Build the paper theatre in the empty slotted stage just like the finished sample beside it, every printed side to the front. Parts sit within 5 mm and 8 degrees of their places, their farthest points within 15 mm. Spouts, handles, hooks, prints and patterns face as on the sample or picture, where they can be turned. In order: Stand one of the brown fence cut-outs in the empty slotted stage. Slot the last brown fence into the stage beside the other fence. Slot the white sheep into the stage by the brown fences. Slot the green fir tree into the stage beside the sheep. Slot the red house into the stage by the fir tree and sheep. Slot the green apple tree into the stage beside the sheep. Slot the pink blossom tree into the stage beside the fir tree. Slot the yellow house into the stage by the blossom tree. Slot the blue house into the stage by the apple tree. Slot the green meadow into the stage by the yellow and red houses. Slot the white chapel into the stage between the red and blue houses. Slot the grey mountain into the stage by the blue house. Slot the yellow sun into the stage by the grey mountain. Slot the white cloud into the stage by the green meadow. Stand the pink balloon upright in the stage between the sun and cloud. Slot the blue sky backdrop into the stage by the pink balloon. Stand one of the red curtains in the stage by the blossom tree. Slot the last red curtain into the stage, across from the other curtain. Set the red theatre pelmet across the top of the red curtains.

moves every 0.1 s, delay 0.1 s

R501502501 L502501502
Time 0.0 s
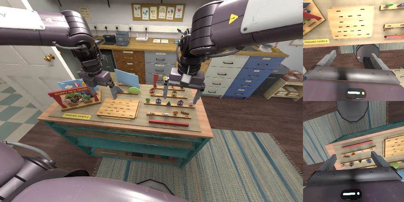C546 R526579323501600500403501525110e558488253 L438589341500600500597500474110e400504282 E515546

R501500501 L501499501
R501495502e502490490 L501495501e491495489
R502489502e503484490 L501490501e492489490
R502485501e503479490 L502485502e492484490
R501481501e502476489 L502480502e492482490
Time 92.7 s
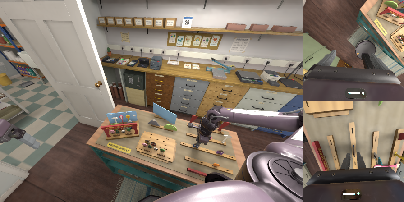C542 R577673331500600500529500596020e615561287 L383592281500600500593500537110e389506210 E478542

hold
hold
R501503501
hold
hold
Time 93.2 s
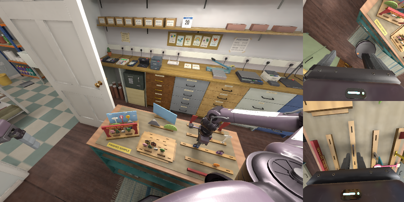C542 R577674331500600500529500596020e615561288 L384592281500600500593500537110e389506210 E478542

R501505502
R501509502499501500500
R501514501
R501516501
R501515501
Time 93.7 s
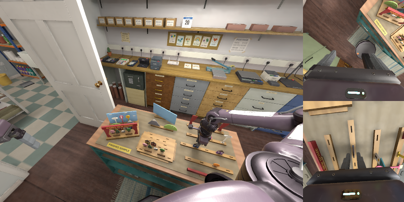C542 R578679331500600500530500595020e614562290 L384592281500600500593500537110e389506210 E478542

R500512501
R500508501
hold
R501503502
R501503502500500500480
hold
R500502501
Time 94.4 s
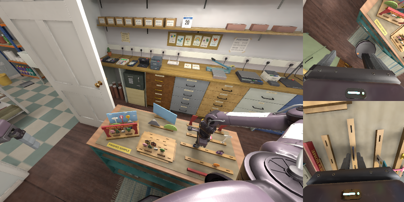C542 R578682331500600500530500595020e613563292 L384592281500600500593500537110e389506210 E478542

hold
hold
hold
hold
hold
R501498502
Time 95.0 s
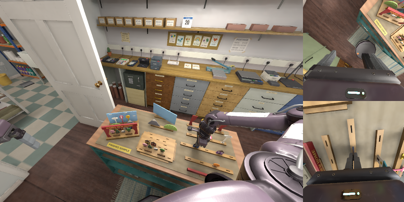C542 R577682331500600500530500595002e613563291 L384592281500600500593500537110e389506210 E478542

R501492502
R499483501
R496478501
R489484500
R479494500
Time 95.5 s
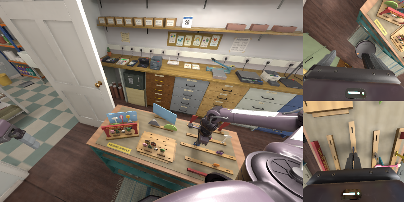C542 R575673331500600500530500595002e615561288 L384592281500600500593500537110e389506210 E478542

R466500500
R455502499e488503523
R447502497e481503530
R443501497
R443502496500499500500
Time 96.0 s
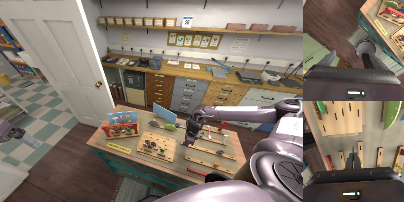C542 R549672329500600500530500595002e605563302 L384591281500600500593500537110e389506210 E478542

R444502496
R451502497
R459502498
R472504499500500501500
R484506500
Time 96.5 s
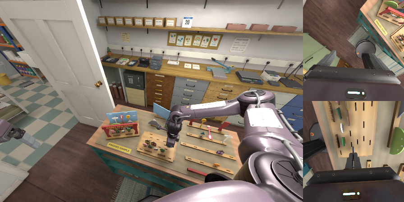C542 R525672326500600500529500596002e590568316 L384591281500600500593500537110e390506209 E478542

R493507501
R498507501e492499505
hold
hold
hold
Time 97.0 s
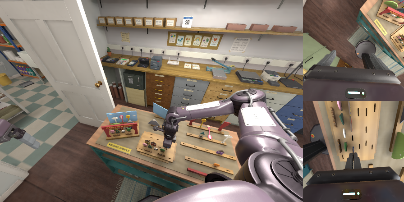C542 R522674326500600500529500596002e587568318 L384591281500600500593500537110e390506210 E478542

R501505502
R501508502
R501509501
R500508501
R500508501
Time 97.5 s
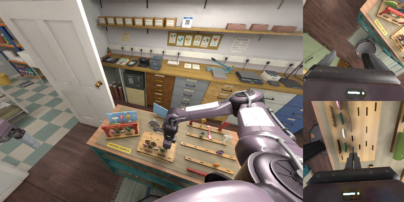C542 R522677326500600500529500596002e586570318 L384591281500600500593500537110e390506210 E478542

R500507502
R501507502
R500508502500501500500
R500510502
R501512502
